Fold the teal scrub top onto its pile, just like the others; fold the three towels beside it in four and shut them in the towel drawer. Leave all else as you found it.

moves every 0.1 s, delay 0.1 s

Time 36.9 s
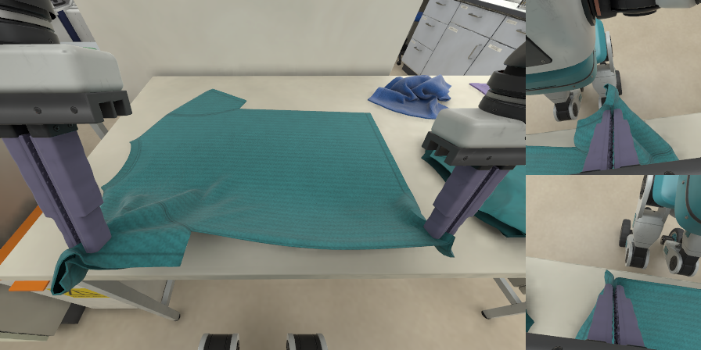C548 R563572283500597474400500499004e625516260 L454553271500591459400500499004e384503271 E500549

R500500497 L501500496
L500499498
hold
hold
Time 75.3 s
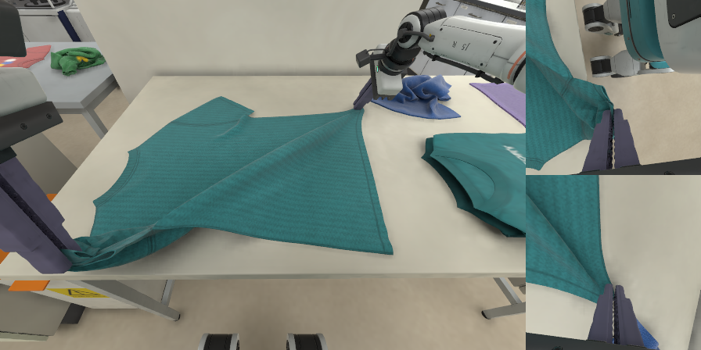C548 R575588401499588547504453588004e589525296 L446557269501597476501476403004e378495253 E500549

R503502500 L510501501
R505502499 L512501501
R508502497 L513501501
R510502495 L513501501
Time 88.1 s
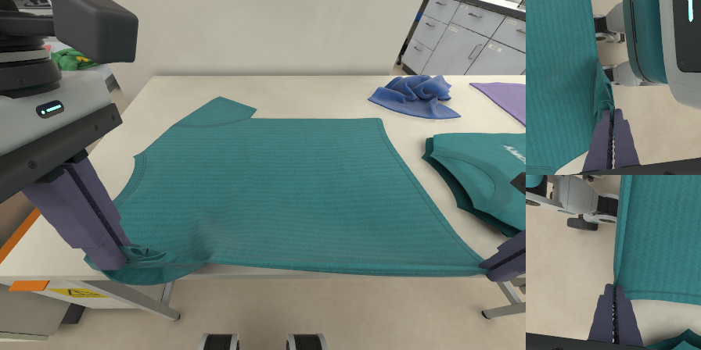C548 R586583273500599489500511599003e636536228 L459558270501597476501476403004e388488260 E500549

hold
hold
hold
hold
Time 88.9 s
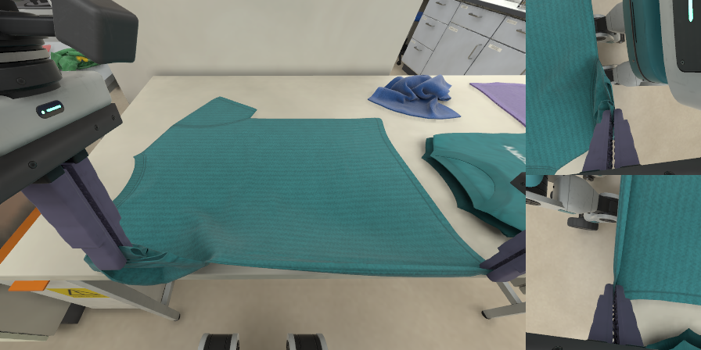C548 R586583273500599489500511599003e636536228 L459558270501597476501476403004e388488260 E500549

R500499501498500500500 L501500501499500501500
R500498502496500499500 L502499503498500501500
R499497502495500499500 L502499504497500500500
R498496503493500500500 L503500505497500500500
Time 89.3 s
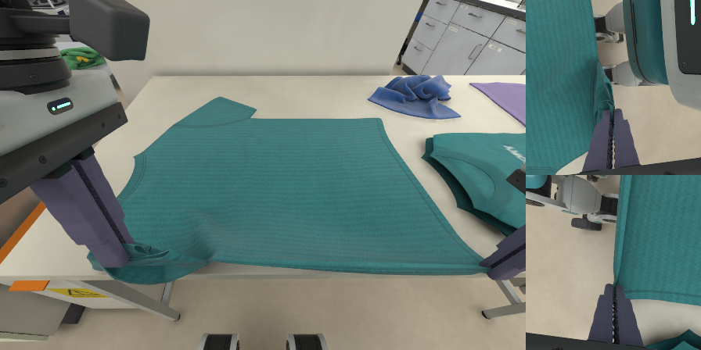C548 R586583274501599485500515599003e636534230 L459557271500597474502474403004e389487261 E500549

R498495503492500500500 L504500506497500500500
R498495504491500500500e496482518 L505500508496500500500
R498494505490500500500 L505501510495500500500
R498494506489500499500 L505501511495500500500
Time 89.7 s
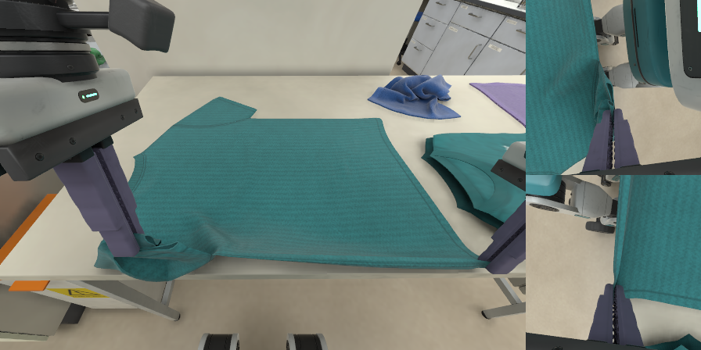C548 R585581275500596473500527596003e635528238 L461558274501595468502468405004e392488265 E500549

R498495506489500499500 L505501512495500500500
R498495506489500500500 L505502513495500500500
R498496507489500500500 L505503515495500500500
R498497508490500500500 L505503516495500500500
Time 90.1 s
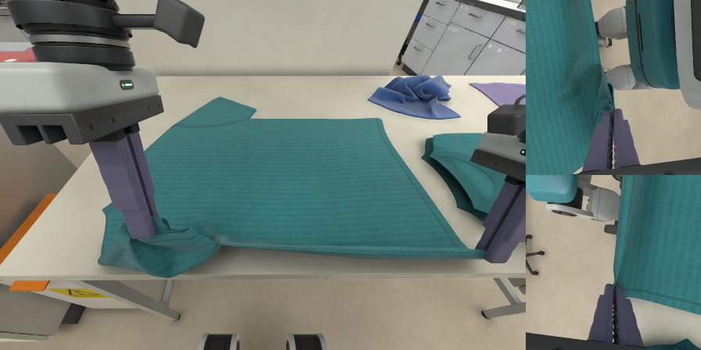C548 R584578278501590456501544590003e631521248 L464558279501592461502461408004e396489271 E500549

R498497508490500500500 L505504517495500500500
R498497509491500500500 L504505518496500500500
R498498509492500500500 L503506519496500500500e512506513
R498500509493500500500 L503507520496500500500e513506513
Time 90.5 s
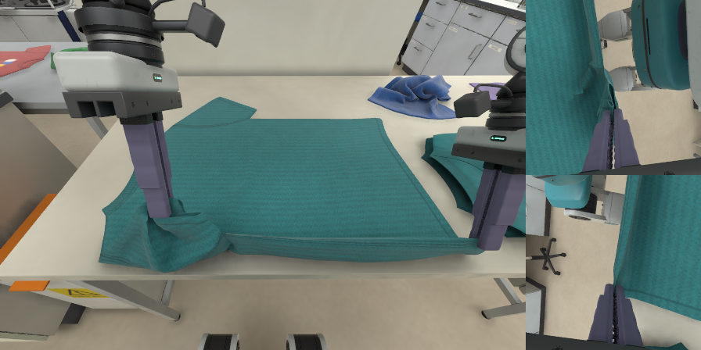C548 R583577282501583444501556583003e627517258 L465560287501589454502454411004e401492278 E500549

R499500509493500500500 L502507520496500500500e513508514
R499501510494500500500 L502507520496500500500e512509514
R499501509495500500500 L501507520496500500500e512509513
R499502508496500500500 L501507519497500500500
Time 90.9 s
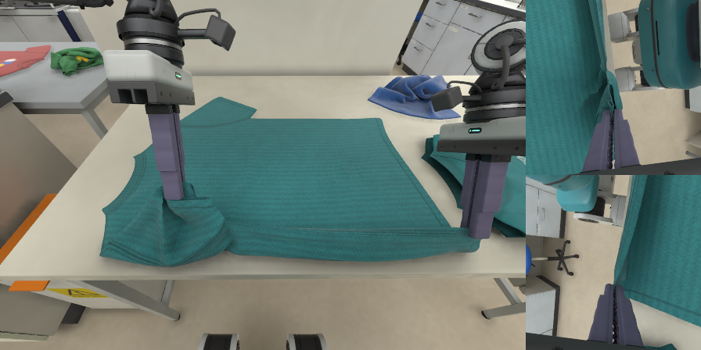C548 R582577286501577436501564577003e622516265 L466563296501585448502448415004e407496284 E500549

R499502508496500500500 L501507518497500500500
R500502508496499500500e490497512 L501506516498500500500
R500502507497499500500e491496510 L500506514498500500500
R499501506498500500500e493497507 L500505512
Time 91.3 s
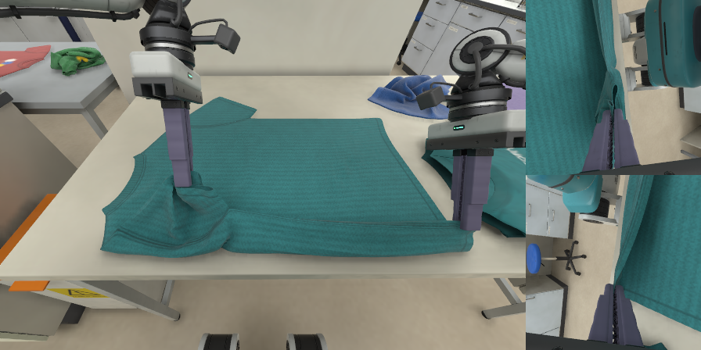C548 R582578290501572431500569572003e617515272 L467566304501583444501444417004e413501290 E500549

R500501504e495498505 L500504510499500500500
R500501503499500500500 L500502507
L500502504
R500500501 L500501502
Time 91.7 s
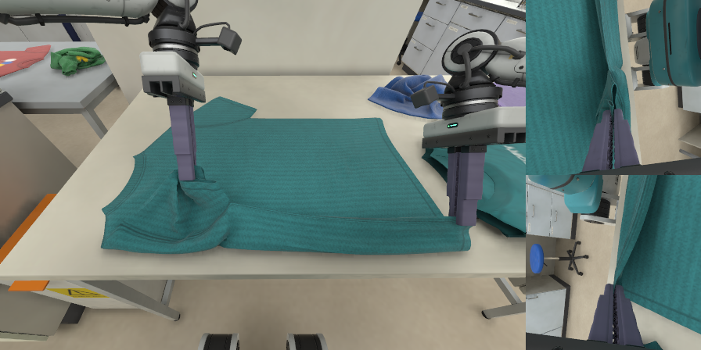C548 R582578291501571430500570571003e616515273 L467567307501582443501443418004e415502292 E500549

hold
R500500500
hold
hold
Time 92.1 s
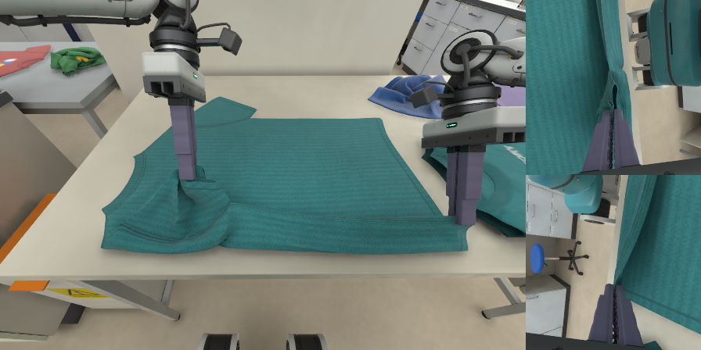C548 R582578291501571430500570571003e616515274 L467568307501582443501443418004e415503292 E500549

hold
R500500501 L500501501
R500501502 L500502503
R500502503499500500500 L500505506499500500500
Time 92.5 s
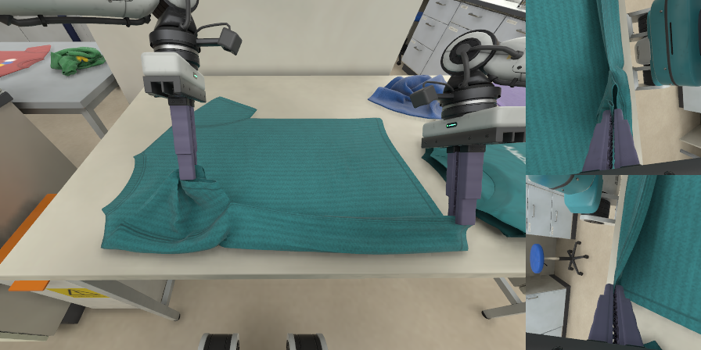C548 R582578292501571430500570571003e616515274 L467568308501582443501443418004e415503292 E500549

R500503505 L500506507
R499503506 L500508509
R499503507 L500510511
R500504508499500500500 L499511513
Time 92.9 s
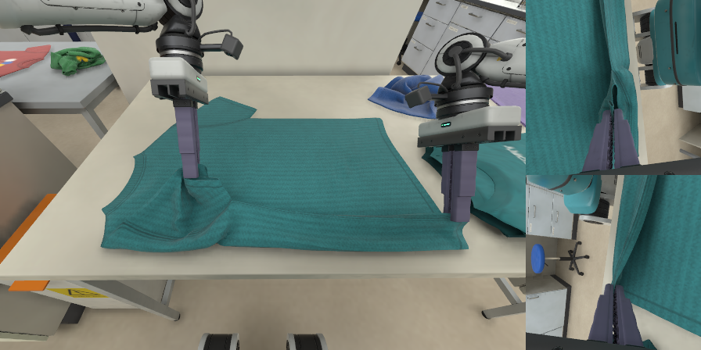C548 R582580294501570429500571570003e614515276 L467571311501582442501442418004e417505294 E500549

R500504509e492499508 L499511514
R499505509e491498509 L500512515
R499505509 L500512515
R500505509499500499500 L500512514
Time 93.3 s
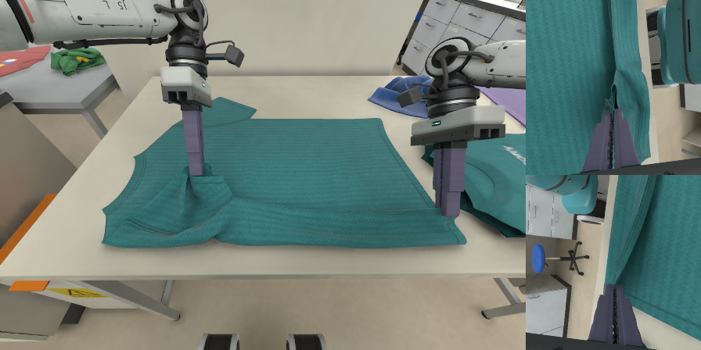C548 R581582298501570428500572570003e611516279 L467576318501582442502442418004e421510297 E500549

R500504509 L500512513
R499503509e491501508 L500511513
R499503508e491499507 L500509512
R500503506e493499506 L500508510
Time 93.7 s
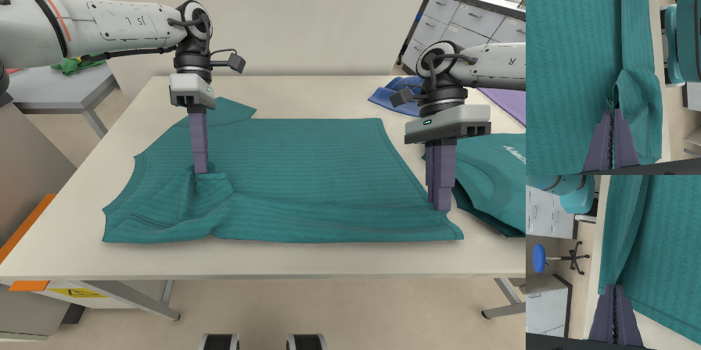C548 R581583302501569428501572569003e607517283 L467581323501582442502442418004e426514299 E500549

R500503505499500500500e494500505 L500507509
R500502504 L500505506
L500504504
R500501501 L499502502501500500500
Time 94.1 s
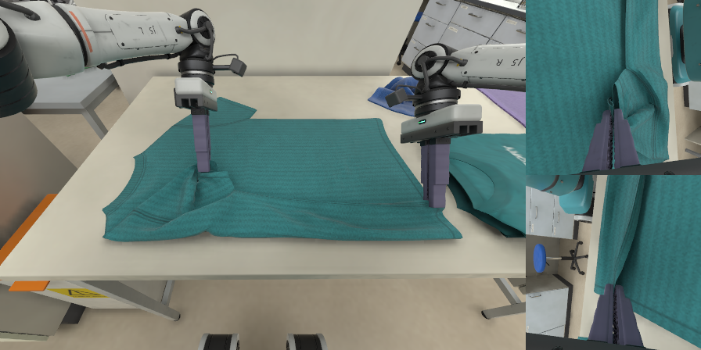C548 R581585304501568427501573568003e604517285 L467584327501582442501442418004e430518301 E500549

hold
R500500500
hold
hold
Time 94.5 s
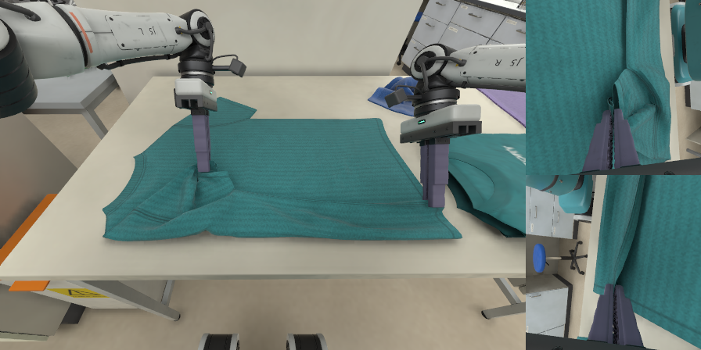C548 R581585304501568427501573568003e604517285 L466584327501582443501443418004e429518301 E500549

hold
hold
hold
hold
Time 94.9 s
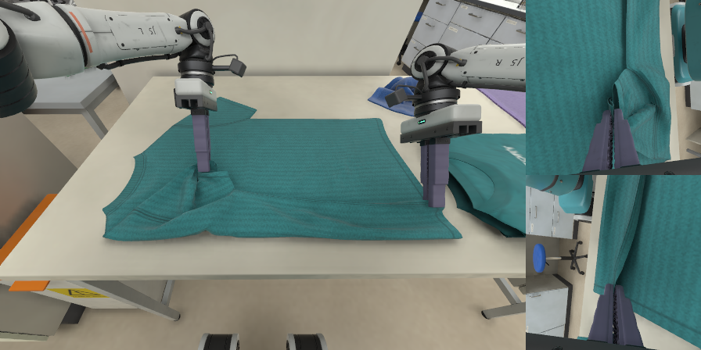C548 R581585304501568427501573568003e604517285 L466584327501582443501443418004e429518301 E500549

hold
R500500500500500500517 L500500500500500500518
hold
hold
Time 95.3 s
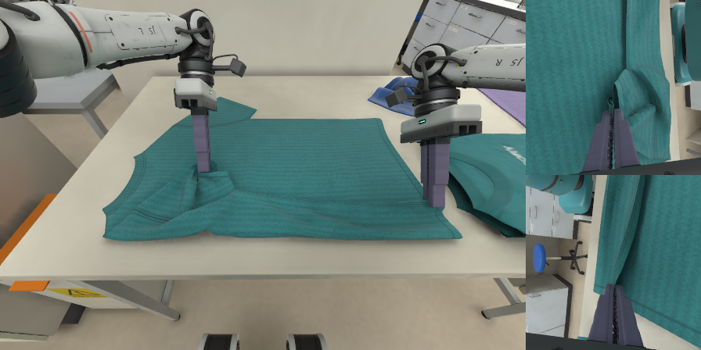C548 R581585304501568427501573568003e604517285 L466584327501582443501443418004e429518301 E500549

hold
hold
hold
hold
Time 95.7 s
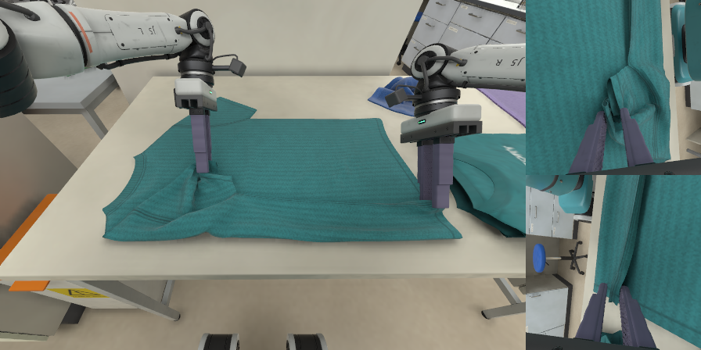C548 R581585304501568427501573568020e604517285 L466584327501582443501443418022e429518301 E500549

hold
L500500501
R500500502501500500500 L500500503
R500501506502500500500 L500500505501500500500
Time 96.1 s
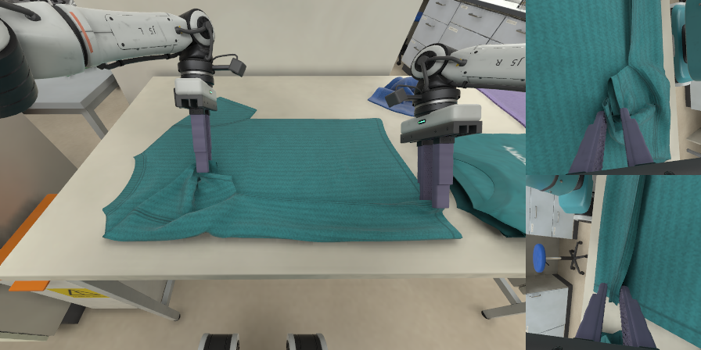C548 R581585304501568427501573568020e604517285 L466584327501582443501443418022e429518301 E500549

R499501510504500501500 L500501508502500500500
R499502512505500501500 L500501512504500500500
R500502514507500500500 L500501513504501500500
R500502515508500500500 L499501514505500500500
